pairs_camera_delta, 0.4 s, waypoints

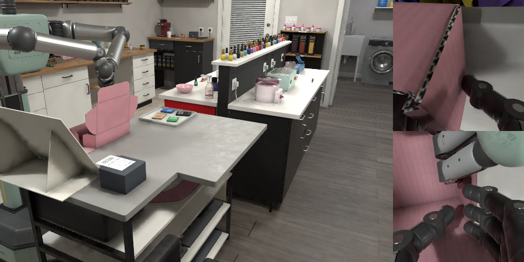R -367 -70 1550, 18 85 49, 48 -51 71, 7, tips 0 -12 145, 23 13 148, 0 13 148, -23 12 147. L -391 -27 1613, 29 95 -11, 61 -10 79, 4, tips 0 11 144, 23 -13 145, 0 -11 147, -23 -9 146. Base. Camera 588, 1 -93 -36

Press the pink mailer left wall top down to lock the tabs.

R: position x=-3 y=-6 z=-7 rotation rx=+1.9 ry=+1.5 rz=-4.1 grip=-2 thumb thumb_x=+0 thumb_y=+1 thumb_z=+0 index index_x=+0 index_y=-2 index_z=-1 middle middle_x=+0 middle_y=-2 middle_z=-1 ring ring_x=+0 ring_y=-1 ring_z=+0 | L: position x=-1 y=+5 z=+1 rotation rx=+0.2 ry=+0.1 rz=-0.3 grip=-4 thumb thumb_x=+0 thumb_y=-20 thumb_z=-11 index index_x=+0 index_y=+6 index_z=+0 middle middle_x=+0 middle_y=+11 middle_z=-4 ring ring_x=+0 ring_y=+13 ring_z=-6 | base forward=+0 left=+0 turn_left=+0.0
